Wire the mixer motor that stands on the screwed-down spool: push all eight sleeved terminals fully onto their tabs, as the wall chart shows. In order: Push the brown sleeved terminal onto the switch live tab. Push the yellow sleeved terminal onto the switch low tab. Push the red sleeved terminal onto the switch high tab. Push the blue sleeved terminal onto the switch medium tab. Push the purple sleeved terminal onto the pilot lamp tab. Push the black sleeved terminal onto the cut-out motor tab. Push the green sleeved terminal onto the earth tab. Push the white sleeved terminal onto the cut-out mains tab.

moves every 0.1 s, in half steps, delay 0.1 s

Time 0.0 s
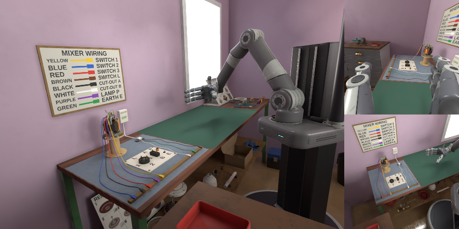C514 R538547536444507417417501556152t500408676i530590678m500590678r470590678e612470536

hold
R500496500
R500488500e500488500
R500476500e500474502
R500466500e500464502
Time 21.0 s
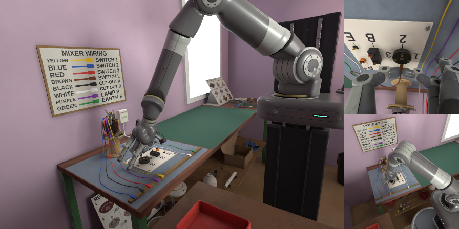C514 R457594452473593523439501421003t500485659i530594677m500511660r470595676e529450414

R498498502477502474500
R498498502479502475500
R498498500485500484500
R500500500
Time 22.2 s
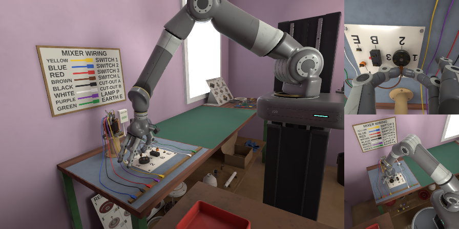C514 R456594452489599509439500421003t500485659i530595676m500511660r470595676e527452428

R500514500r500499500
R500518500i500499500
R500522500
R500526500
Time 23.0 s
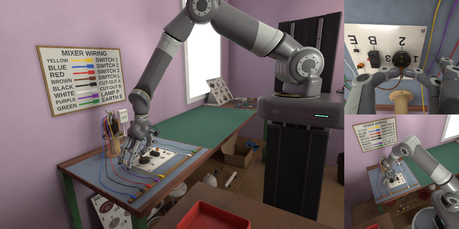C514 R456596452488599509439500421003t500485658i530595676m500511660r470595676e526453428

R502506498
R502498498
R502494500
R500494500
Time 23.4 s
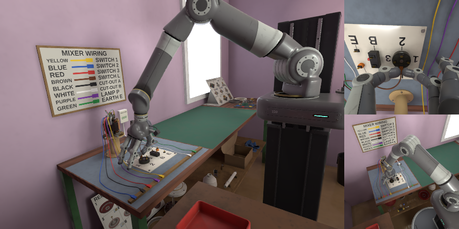C514 R456596452489599509439500421002t500486659i530595676m500511661r470595676e527453429

Rt500516489m500475483
hold
hold
hold
hold
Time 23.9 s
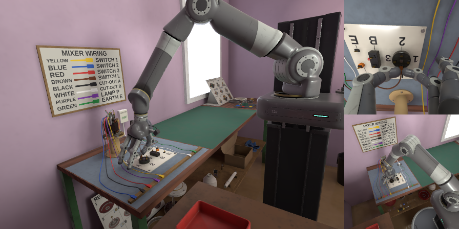C514 R456596452489599509439500421002t500486659i530595676m500511661r470595676e527453429

hold
Rt500515489i500503499m500477484r500503499
Rt500509493i500514493m500487491r500514493
Rt500501497i500518490m500499497r500518490
Rt500498499i500522486m500503499r500522486
Rt500497499i500519487m500504499r500519487
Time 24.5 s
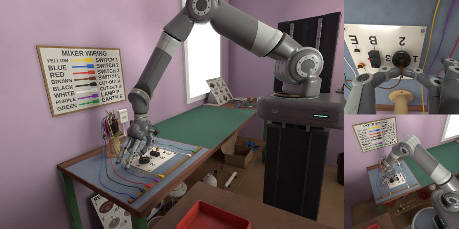C514 R456595452489599509439500421003t500485658i530611667m500512660r470611667e527453429

Rt500497499i500513490m500504500r500513490
R502500498t500498499m500502500
hold
Rt500501500
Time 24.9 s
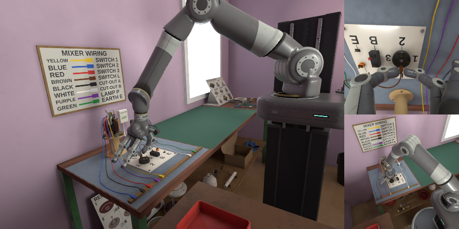C514 R456595452489599509439500421009t500483657i530624657m500515660r470624657e527452428

Rt500501500
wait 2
R505492497
R512482491
R524468483
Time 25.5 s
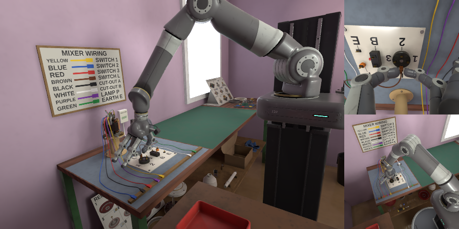C514 R457593451489599509439500421008t500483657i530624657m500515660r470624657e528450428

R537462474498500498500e530460478
R542458458490500490500
R548460443480500479500
R547474431477500474500
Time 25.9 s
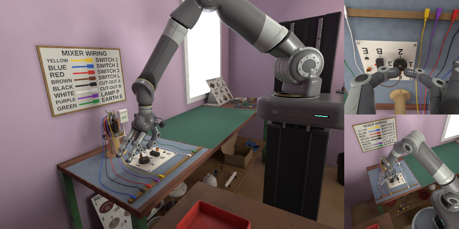C514 R467584442496600501439498421008t500483657i530624657m500515660r470624657e535442426

R545490418476498472500
R540506413476498472500
R535516420476500472500
R527524434475500474500
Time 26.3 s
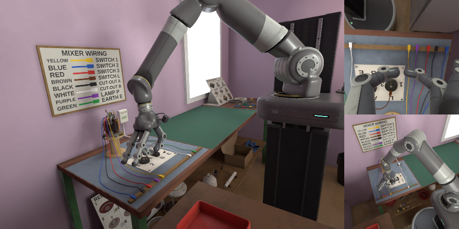C514 R476584424516598484440497420008t500483657i530624657m500515660r470624657e533445428

R520530447477498476500
R514532466483500484500
R506528481
R504516491
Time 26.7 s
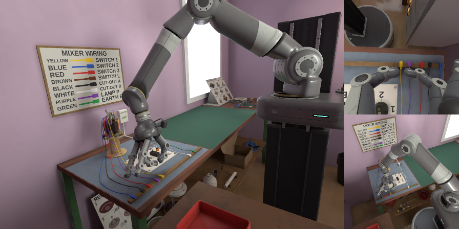C514 R480591415527593473439495421008t500484657i530624657m500515660r470624657e527453430

R500504498500500500500
hold
hold
R502500500
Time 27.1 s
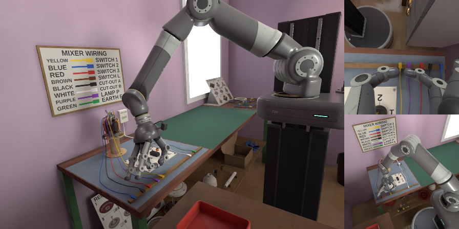C514 R480591415527593473439495421008t500484657i530624657m500515660r470624657e527453430

hold
hold
R500524500
R500546500500498500500
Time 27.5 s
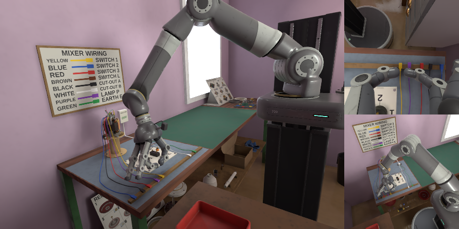C514 R480593415527593473439495421008t500484657i530624657m500515660r470624657e526454430

R500544500
R500528502
R502516500
R500510500
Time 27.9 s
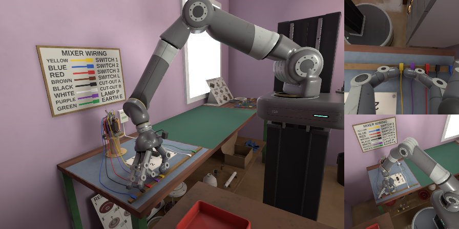C514 R480600415527592474440495420008t500484657i530624657m500515660r470624657e523459431

hold
hold
Rt500504500m500496500
R500500498m500495500
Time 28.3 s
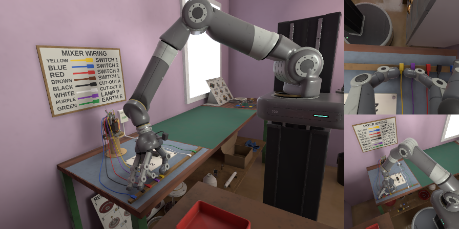C514 R480601415527593474440495420007t500484657i530624657m500514660r470624657e523460431

Rt500504500
Rt500501500m500499500
Rt500501499i500499501m500496497r500499501
Rt500504497i500493506m500491495r500493506
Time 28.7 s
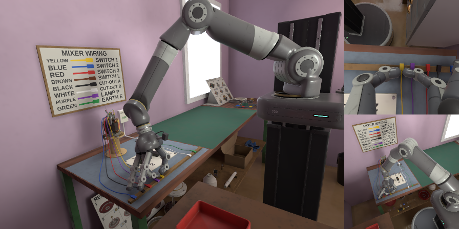C514 R480601415527593474440495420003t500486658i530624657m500512661r470624657e523460431

Rt500506496m500488493
R500494500i500492506r500492506
R500486500t500507496i500492506r500492506
R500474500i500492506r500492506
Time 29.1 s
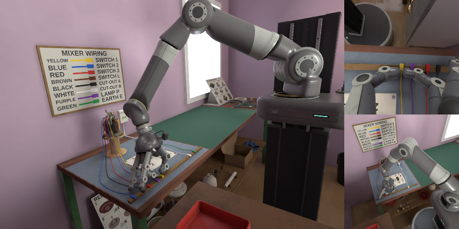C514 R480600415527593474440495420003t500486658i530616664m500512660r470616664e523459431

R502466500i500492505r500492505
R502466500i500492505r500492505
R500472500i500492505r500492505
R498484500i500492505r500492505
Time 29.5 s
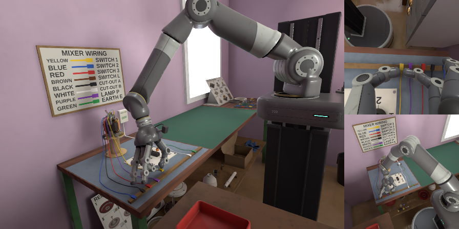C514 R480593415527593474440495420003t500486658i530606670m500512660r470606670e526454430

R500496500i500492505r500492505
hold
Ri500495502r500495502
hold
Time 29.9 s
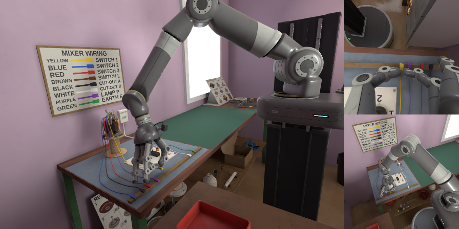C514 R480592415527593474440495420003t500486658i530598675m500512660r470598675e526454430

hold
Ri500498501r500498501
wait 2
R500482502509500512500
R498466508521500525500
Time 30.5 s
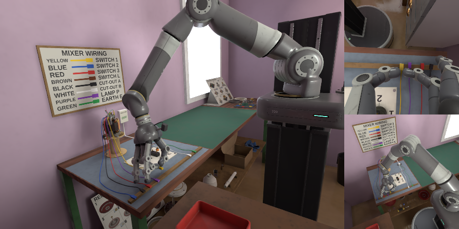C514 R480591415524594476440495420003t500486658i530595676m500512660r470595677e528451429

R492458517526502531500
R484460527524502530500
R475470539524500528500
R471480545526500529500
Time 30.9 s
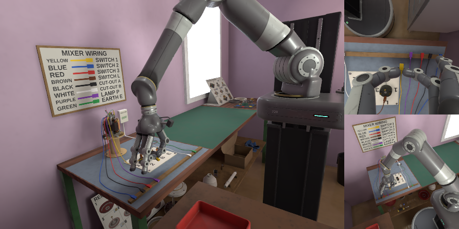C514 R476583422502600494440496420003t500486658i530595677m500512660r470595677e538438421

R469490544526502531500
R468498548526502531500
R468504548526500529500
R467510546526500529500
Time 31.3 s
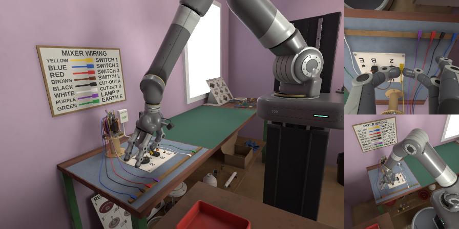C514 R468582433479597513440498420003t500486658i530595677m500512660r470595677e541436412

R467518544526500531500
R468526542526500531500
R471530536526502531500
R473532529526502531500
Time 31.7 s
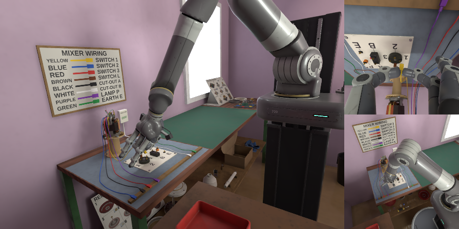C514 R461587443459586530439499420003t500486658i530595677m500512660r470595677e537446394

R479530520528500531500
R485526513528500531500e502614367
R492520506526500531500
R497516505524502528500
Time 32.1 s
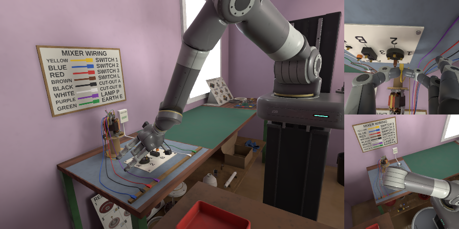C514 R457592446442568544439500421003t500486658i530595677m500512660r470595677e537467369

R498508502518500520500
hold
hold
hold
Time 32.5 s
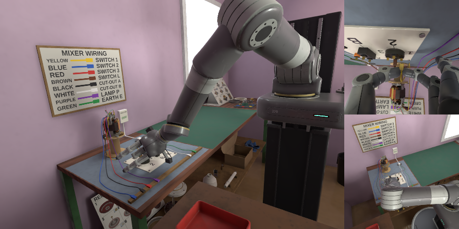C514 R456593447437560549439500421003t500486658i530595677m500512660r470595677e540479359

hold
R500500500
hold
hold
hold
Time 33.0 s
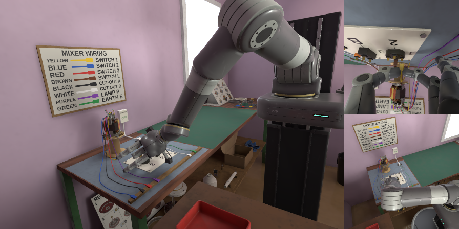C514 R456593447436559549439501421003t500486658i530595677m500512660r470595677e540479359

R502504500
R502508500500500498500
R500508500
R500506500
R502504498498500498500
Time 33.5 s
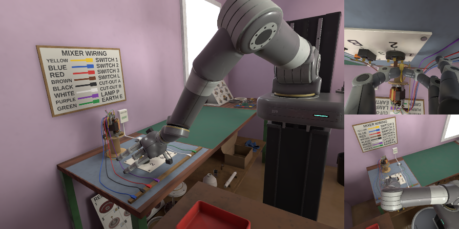C514 R456594447437560550439501421003t500486658i530595677m500512660r470595677e540480359

R504504499495500495500
R504502499489502487500
R502502500483502478500
R500500500480500473500
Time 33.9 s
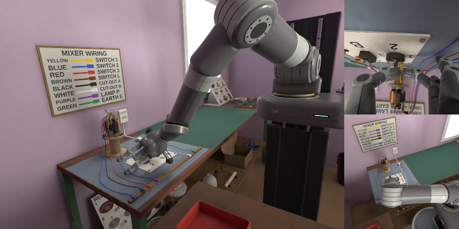C514 R457595446440565547439501421003t500486658i530595677m500512660r470595677e538475363

R500498502478500472500
R500498500477500474500
R500498500477500474500
R500498502478500472500
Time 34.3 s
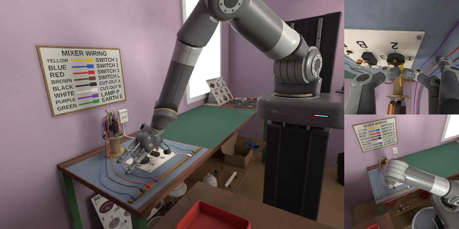C514 R458595446457583534439501421003t500486658i530595677m500512660r470595677e532454392

R497496503478500472500t500508495m500489495
R497496503477500474500
R498498502477502474500
R498498502478502472500
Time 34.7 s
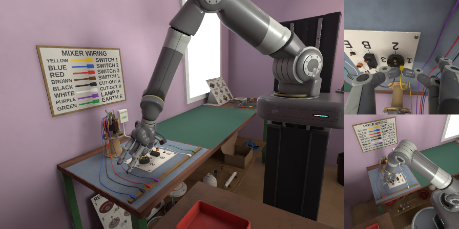C514 R458594446475595520439501421003t500486658i530595677m500512660r470595677e530449416

R498498502479500475500
R498500502485500486500
hold
hold
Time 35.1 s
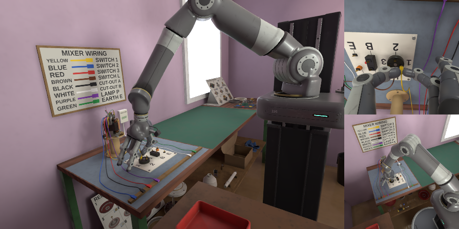C514 R457594446489599509439500421003t500486658i530595677m500512661r470595677e528450427

hold
hold
hold
R502502500500500498500
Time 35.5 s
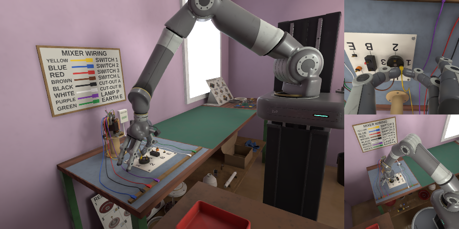C514 R457594446488599508439500421003t500486658i530595677m500512661r470595677e528450427

hold
hold
Rt500509494i500501499m500486492r500501499
R502504500t500513491i500502499m500479486r500502499
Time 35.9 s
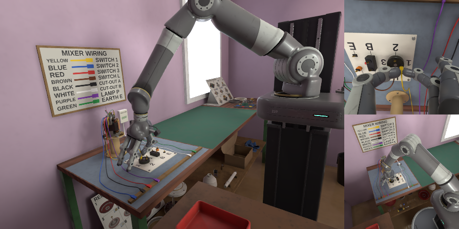C514 R457594446489599509439500421003t500486658i530595677m500512661r470595677e528451427

R502510500t500515490i500501499m500477485r500501499
R502514500m500476484
R502518500i500499500r500499500
R502524500
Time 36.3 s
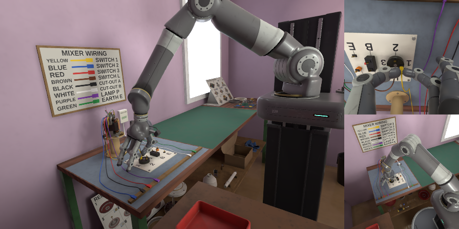C514 R457595446489599509439500421003t500486658i530595676m500512661r470595676e528451427

R502526500
R502528500
hold
hold
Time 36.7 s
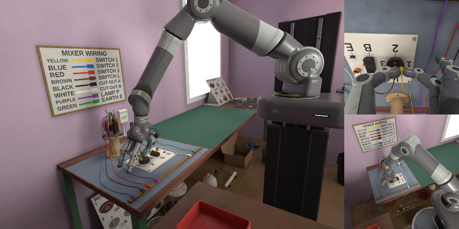C514 R457596446488599509439500421003t500486657i530595676m500513660r470595676e527452427

R502514500
R502508500
R502500500
R502496500
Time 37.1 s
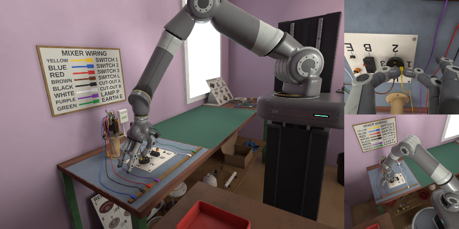C514 R457596446489599509439500421003t500486657i530595676m500512660r470595676e527452427

R502496500
hold
Rm500475483
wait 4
Rt500508495m500486492
Rt500501500m500499500
Rt500498500m500501500
Rt500497500m500503500
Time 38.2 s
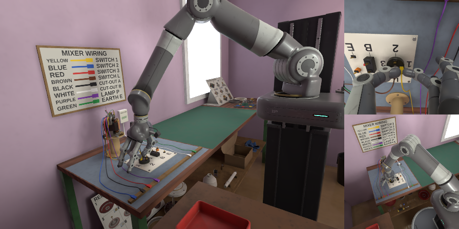C514 R458596446489599509439500421003t500486658i530595676m500513661r470595676e527452427

Rt500496500m500503500
R500498500i500504498r500504498
Rt500499500i500516491m500501500r500517491
Ri500520489m500500499r500520489
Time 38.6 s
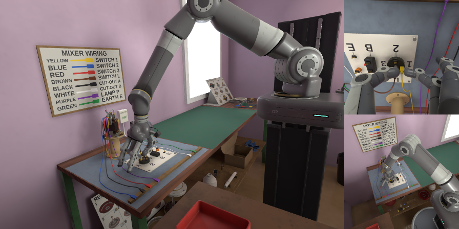C514 R458595446489599509439500421009t500483658i530599674m500515661r470599674e528451427

Ri500517490r500517490
Ri500513492r500514490
Ri500511492r500511492
Ri500508493r500508493
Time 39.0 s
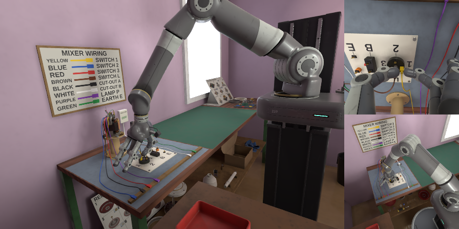C514 R458595446489599509439500421008t500483658i530620661m500515660r470620661e528451427

hold
R503496497i500503497r500502498
R508488494i500503497
R517476488i500503497
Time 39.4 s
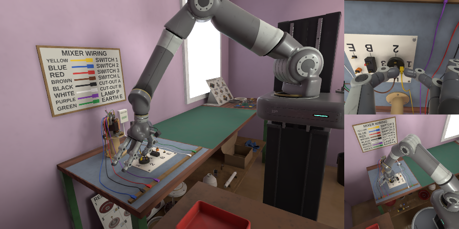C514 R458594445489599509439500421008t500483658i530620661m500515660r470624657e528450427

R530464478i500503497
R535458465495500495500i500503497
R533458452489498487500i500506495
R528468439484498480500
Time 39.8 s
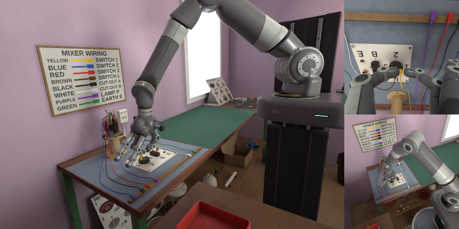C514 R466586438493600505439499420008t500483658i530619662m500515660r470624657e535442426

R519480424483498478500i500504497
R513492417483498478500i500503497
R507502413483498478500
R503510415481498477500
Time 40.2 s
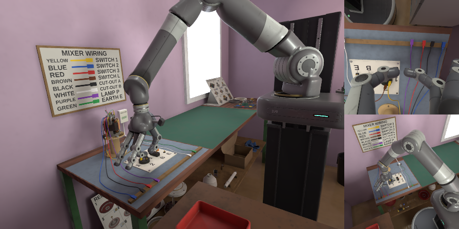C514 R469583420509599492441499420008t500483658i530623658m500515660r470624657e533444425

R502518418481498477500
R500522430483498478500
R497524442483498478500
R497526458485500484500
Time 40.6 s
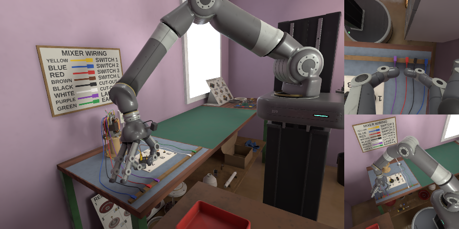C514 R470587404526594480442499419008t500483658i530624657m500515660r470624657e524456424

R499526477492500492500
R500516490
R501508494
hold
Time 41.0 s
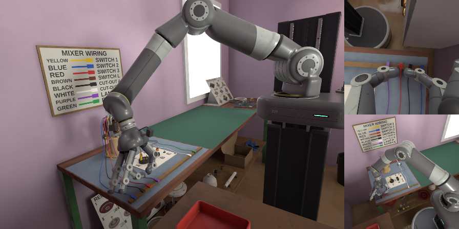C514 R470591400530593477442498419008t500483658i530624657m500515660r470624657e522461424

hold
hold
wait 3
R500522502
R497544503
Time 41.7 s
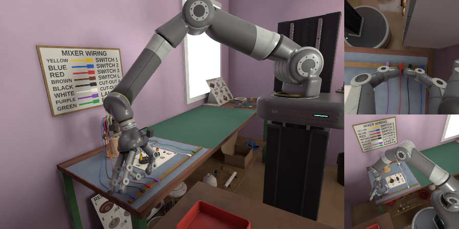C514 R469592400529593476442498419008t500483658i530624657m500515660r470624657e521462425

R498544502500498500500
R500530500
R502516500500500502500
R500510500
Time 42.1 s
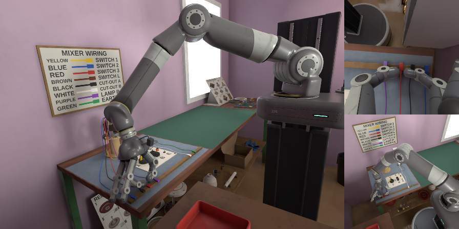C514 R469600400530593477443498418008t500483658i530624657m500515660r470624657e519467425

hold
hold
Rt500504500m500496500
Rt500505500m500495500
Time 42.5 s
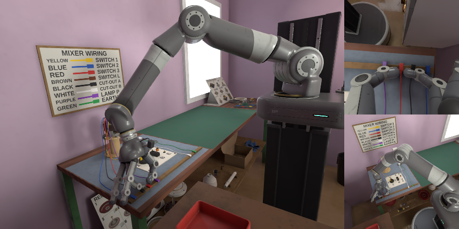C514 R469601400529593476442497418008t500483658i530624657m500515660r470624657e519467425

Rt500505500m500495500
Rt500505500m500495500
Rt500502498i500499501m500496497r500499501
Rt500504496i500493506m500491494r500494505
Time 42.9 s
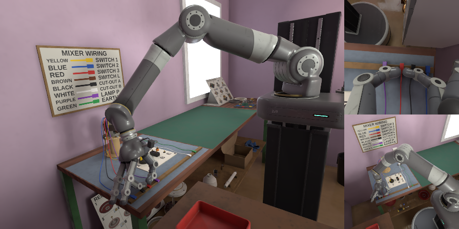C514 R469601400529593476442497418002t500487659i530624657m500512662r470624657e519467425

R500500500t500506494m500487491r500493506
R500494500i500492506m500488493r500492506
R500484500t500508495i500492506m500488493r500492506
R500474500i500492506r500492506
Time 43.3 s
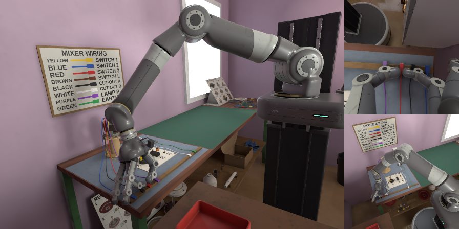C514 R469599400529593476442497418003t500486658i530616664m500512660r470616664e519466425

R500466500i500492505r500492505
R500466500i500492505r500492505
R502474500i500492505r500492505
R500484500i500492505r500492505
